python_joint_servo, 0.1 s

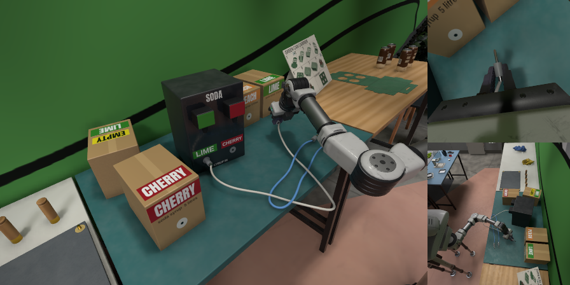R joints -71 80 76 105 98 73 -3, 807 111 63, 48 -26 -84, -48 -87 0, 17. Torso joints 576. Camera 309 875 559, 65 -53 -55, -67 -73 -9
arm.servo_j([-1.241, 1.402, 1.324, 1.841, 1.709, 1.274, -0.059])
arm.gripper.move(0.017)
torso.move(0.576)

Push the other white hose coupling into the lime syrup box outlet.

arm.servo_j([-1.237, 1.406, 1.320, 1.836, 1.704, 1.275, -0.060])
arm.gripper.move(0.000)
